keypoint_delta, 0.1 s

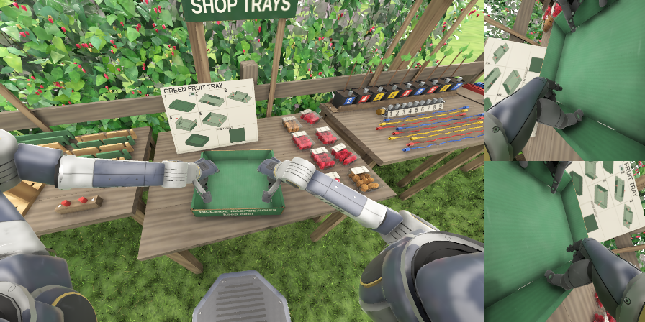R 112 544 381, 22 95 22, -66 -2 75, 38, tips 39 22 123, 15 106 124, 6 44 74, -10 40 66, -22 39 59. L -142 546 378, -23 95 21, -66 1 -76, 37, tips 38 -22 123, 15 -105 124, 6 -43 74, -10 -40 66, -22 -39 60. Base. Head -6 49. Camera 579, 0 75 66, 100 0 0

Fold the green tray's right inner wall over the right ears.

R518504504528496480484498525t462468497i500500500r500500500l500500501 L479505504472496480514498526t461532497i500500500m500500500l501500499 B500500500 E500500
